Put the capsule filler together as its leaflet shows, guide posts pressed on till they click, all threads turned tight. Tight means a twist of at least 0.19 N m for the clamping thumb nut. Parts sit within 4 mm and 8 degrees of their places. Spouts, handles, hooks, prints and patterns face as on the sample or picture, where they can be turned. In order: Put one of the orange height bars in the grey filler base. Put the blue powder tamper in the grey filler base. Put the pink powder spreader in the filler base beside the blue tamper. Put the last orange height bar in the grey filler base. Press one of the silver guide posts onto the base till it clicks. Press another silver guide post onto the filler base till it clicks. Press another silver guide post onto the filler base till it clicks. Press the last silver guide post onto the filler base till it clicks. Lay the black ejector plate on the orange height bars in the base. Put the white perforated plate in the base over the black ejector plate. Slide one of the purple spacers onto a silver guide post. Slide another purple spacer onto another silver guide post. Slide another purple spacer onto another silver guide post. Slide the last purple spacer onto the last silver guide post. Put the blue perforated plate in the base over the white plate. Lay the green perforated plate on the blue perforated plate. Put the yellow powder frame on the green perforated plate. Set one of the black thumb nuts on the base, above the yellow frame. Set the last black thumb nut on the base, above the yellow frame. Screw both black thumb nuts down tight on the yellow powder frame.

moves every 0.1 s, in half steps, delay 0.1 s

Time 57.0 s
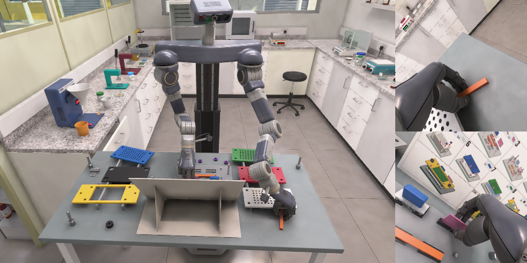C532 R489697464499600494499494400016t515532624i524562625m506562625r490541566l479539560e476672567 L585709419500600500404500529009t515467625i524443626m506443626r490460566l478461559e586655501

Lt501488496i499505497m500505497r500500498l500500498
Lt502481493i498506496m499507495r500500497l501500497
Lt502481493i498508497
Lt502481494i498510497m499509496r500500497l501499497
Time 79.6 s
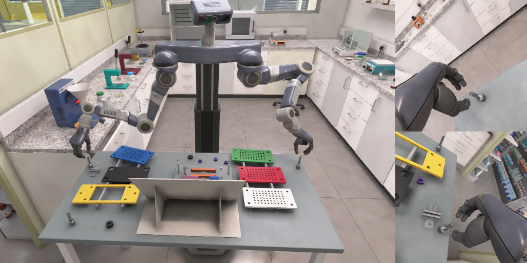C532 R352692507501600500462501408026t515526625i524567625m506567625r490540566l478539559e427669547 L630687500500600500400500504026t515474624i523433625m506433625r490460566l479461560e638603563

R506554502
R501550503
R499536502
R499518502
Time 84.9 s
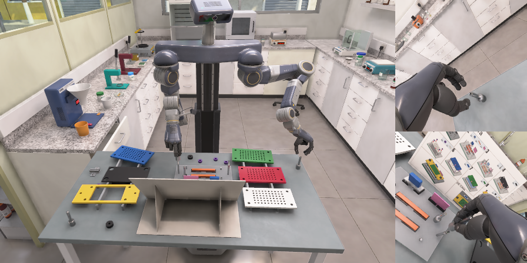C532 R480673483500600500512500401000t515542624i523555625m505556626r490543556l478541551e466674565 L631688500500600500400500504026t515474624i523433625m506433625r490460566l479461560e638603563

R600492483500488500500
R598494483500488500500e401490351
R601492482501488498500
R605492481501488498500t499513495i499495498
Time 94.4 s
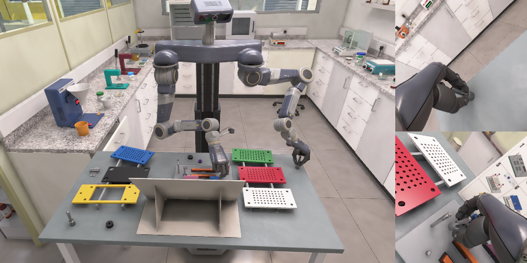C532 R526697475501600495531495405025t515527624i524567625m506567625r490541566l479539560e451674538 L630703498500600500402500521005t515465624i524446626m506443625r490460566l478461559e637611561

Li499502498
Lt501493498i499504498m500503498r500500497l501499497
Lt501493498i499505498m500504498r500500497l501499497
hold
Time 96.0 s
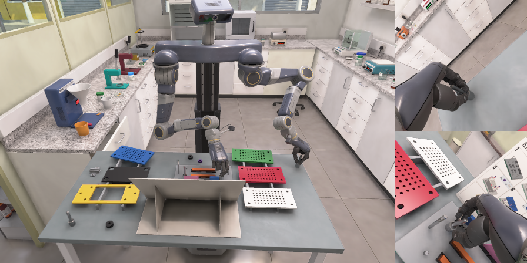C532 R525690475501600495530495405025t515527624i524567625m506567625r490541566l479539560e451673533 L627698496500600500403500523000t514461624i524447626m506447624r490458556l478458551e638609560

R443430481500510500500 L426454458500514500500t502487495m500505498e508500437
R419452472500514500500 L417454453500516500500
R401476468500518500500 L417456453500514500500
R397490467501520498500 L417456454500514500500
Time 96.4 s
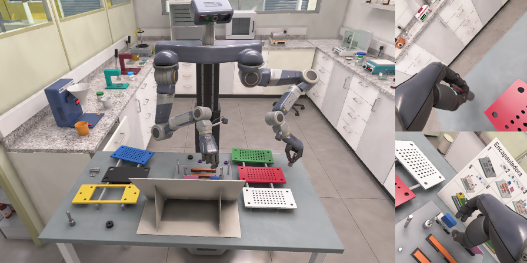C532 R509679469500600495520495402025t515527624i524567625m506567625r490541566l479539560e449673534 L610688486500600500406500533000t514461624i525446626m506448624r490457556l478458551e639611545

R397498467502518501500 L417456454500516500500e484516405
R397500467502518501500 L417458453500516500500e479510401
R396500464500520500500 L416458450500514500500e473512400
R396498464500520500500 L416456450500514500500e464504400
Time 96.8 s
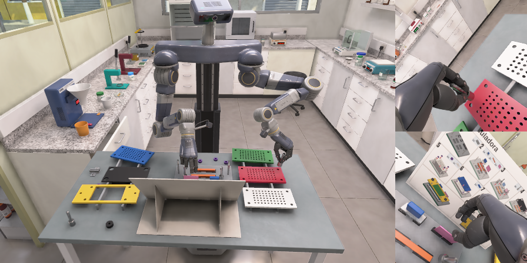C532 R486679461501600496506496400025t515527624i524567625m506567625r490541566l479539560e448674541 L592679475500600500410500543000t514460624i525446626m506448624r490457556l478458551e634614524

R395500466500520500500 L417458453500516500500e460470396
R395500466500520500500 L417460453500516500500e448438391
R395498466500518500500 L417466446500514500500e438428396
R397498467500518500500 L418478440500514500500e432452411
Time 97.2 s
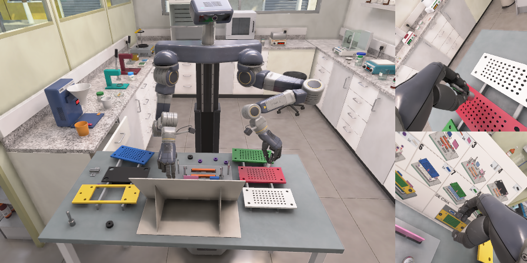C532 R464679452500600497491497400025t515527624i524567625m506567625r490541566l479539560e445673541 L574670463500600501415500553000t514460624i525446626m506448624r490457556l478458551e623604500

R397500467500520500500 L415488458500516500500e436486430
R397498467500520500500e462486475 L411494493497518501500e438502443
R397498467500520500500 L415498533497518501500e438480449
R397498467500518500500e482486491 L425498564499518502500e434466452
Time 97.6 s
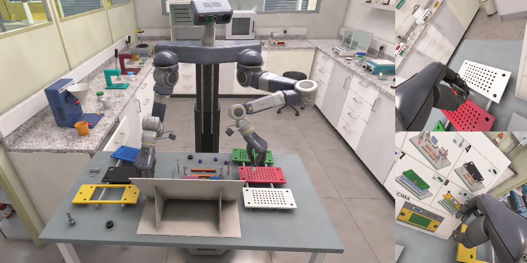C532 R441679444500600498476498403025t515527624i524567625m506567625r490541566l479539560e438670536 L555669460500600500423500564000t514460624i525446626m506448624r490457556l478458551e609600486

R399498467500518500500e462482469 L431498579500516500500e427466456
R400498465502520501500e449480466 L434498582500514500500e414468456
R398498465502520501500e455476466 L434502582500514500500e406480459
R400498465500518500500e462472469 L434504580502514501500e396490464
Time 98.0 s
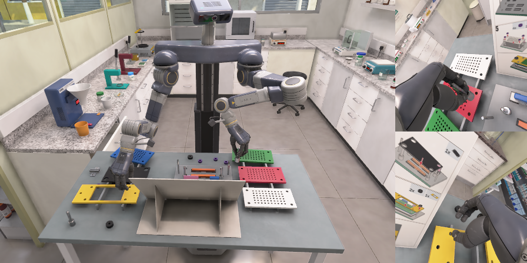C532 R418679436501600499463499407025t515527624i524567625m506567625r490541566l479539560e429666529 L540669477500600499431500572000t514460624i525446626m506448624r490457556l478458551e590594477

R400498465499520502500 L440522576502514501500e388506474
R399498467499520502500 L447546568500512500500e392530480
R399498467500520500500i500501500m500501500 L460568551502510501500
R400498465500520500500 L478582530
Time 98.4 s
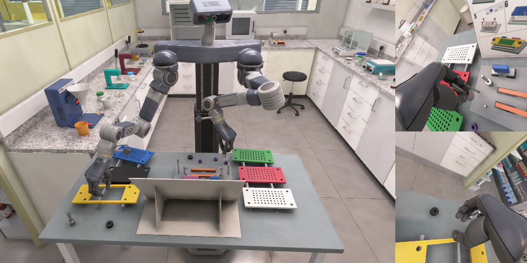C532 R395679428501600500449500414025t515527624i524567625m506567625r490541566l479539560e421658522 L528679491500600500438500578000t514460624i525446626m506448624r490457556l478458551e568600472

R402498464499518502500 L493578514e474552501
R402496464499518502500 L500562506e482532502
R405504467499518502500 L501536503e490520503
R413516470499516502500 L502514501
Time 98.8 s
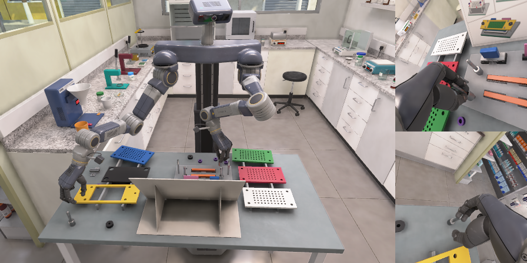C532 R373680420501600500438501422026t515527624i524567625m506568625r490541566l479539560e415647513 L526693493500600500438500579000t514460624i525446626m506448624r490457556l478458551e563609472

R435530478499512502500
R470540489499508502500
R494534498 L503498503
R502514501
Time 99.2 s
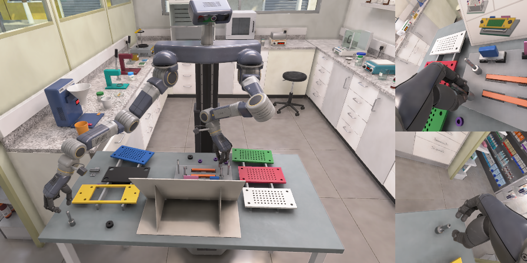C532 R364687416501600500433501426026t515527624i524567625m506568625r490541566l479539560e414642507 L526693493500600501438499579000t514460624i525446626m506448624r490457556l478458551e563609472

R503502503
hold
hold
hold
R504498501
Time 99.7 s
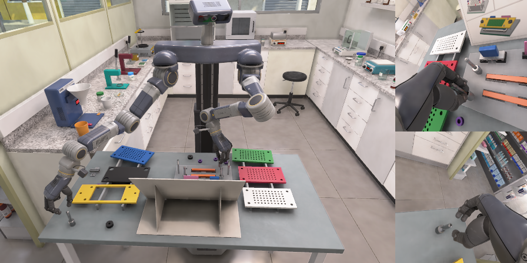C532 R364688416500600500433500426026t515527624i524567625m506568625r490541566l479539560e414642508 L526693493500600501438499579000t514460624i525446626m506448624r490457556l478458551e563609472

R508498503 L504498501
R508496503
L504500501
hold
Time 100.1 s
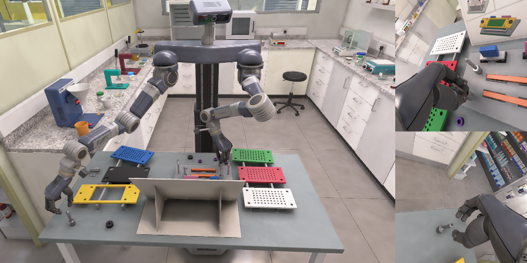C532 R365688416500600500433500426026t515527624i524567625m506568625r490541566l479539560e414642508 L527693493500600501438499579000t514460624i525446626m506448624r490457556l478458551e563609472

R504498501
hold
L503500503496500499500
L502502505491500497500
L502504507487500495500
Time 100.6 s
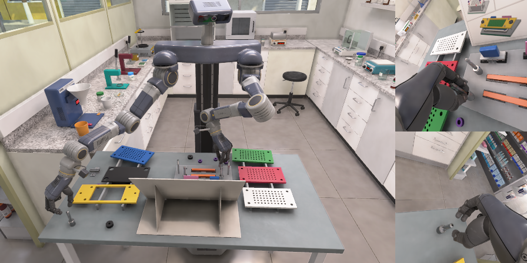C532 R365688416500600500433500426026t515527624i524567625m506568625r490541566l479539560e414642508 L527694493501600498438503579000t514460624i525446626m506448624r490457556l478458551e561610473

L500504506486500497500e479524505
L500504506488500498500e491534507
L502504507491500497500e499538508
L504504506492500497500e502532507
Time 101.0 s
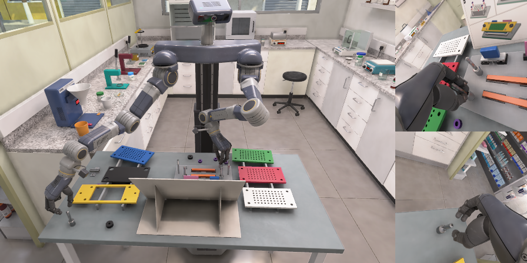C532 R365688416500600500433500426026t515527624i524567625m506568625r490541566l479539560e414642508 L527695494504599489439511578000t514460624i525446626m506448624r490457556l478458551e558617474

L506504502
L504506501
L502506501
L501508503
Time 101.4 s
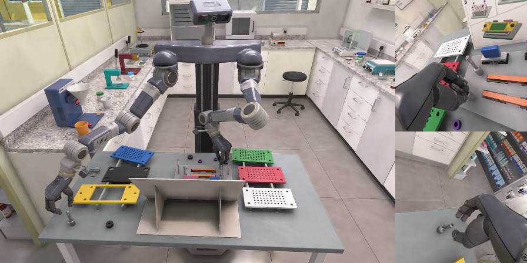C532 R365688416500600500433500426026t515527624i524567625m506568625r490541566l479539560e414642508 L527696494504599487439513578000t514460624i525446626m506448624r490457556l478458551e558620475

L501510503
L501510503
L504508501
L504506501
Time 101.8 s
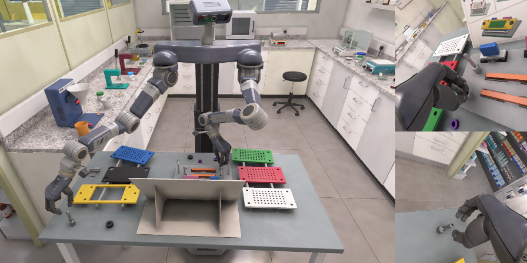C532 R365688416500600500433500426026t515527624i524567625m506568625r490541566l479539560e414642508 L527698494504599487439513578000t514460624i525447626m506448624r490457556l478458551e558621475

L501498503
hold
hold
hold
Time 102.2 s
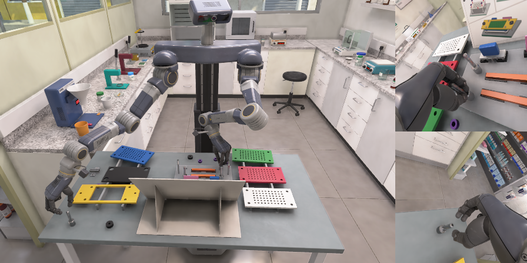C532 R365688416500600500433500426026t515527624i524567625m506568625r490541566l479539560e414642508 L527698494504599487439513578000t514460624i525447626m506448624r490457556l478458551e558621475

hold
hold
L504506501
L502514501
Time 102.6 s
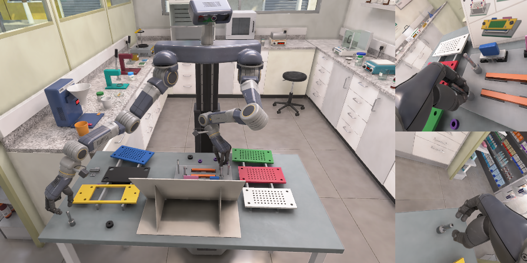C532 R365688416500600500433500426026t515527624i524567625m506568625r490541566l479539560e414642508 L527698494504599487439513578000t514460623i525447626m506448624r490457556l478458551e558621475

L502522501
L503530499
L503536499
L503540499
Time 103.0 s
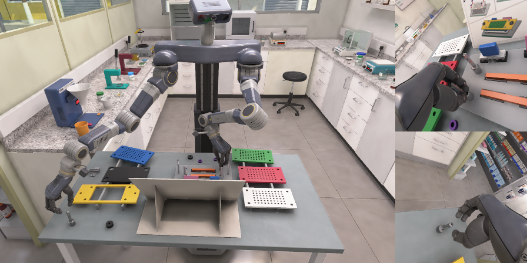C532 R365688417500600500433500426026t515527624i524567625m506568625r490541566l479539560e414642508 L527699493505599485439514578000t513460623i525447626m506448623r490457556l478458551e558622475

L503542499
L503540499
L503530499t503492498i498506497m500502500
L504518501t502495499i498505498m500500501r500500502l500501501
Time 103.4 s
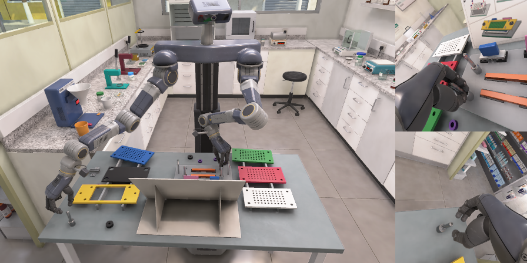C532 R365688417500600500433500426026t515527624i524567625m506568625r490541566l479539560e414642507 L527699493505599486439514578000t513460623i525446626m506448623r490457556l478458551e559622475

L504508501t502494499m500501501l501501502e498498499
L503498503e496494499
L503494503t503492498i498506498m500501500r500501501e498494499
L503494503
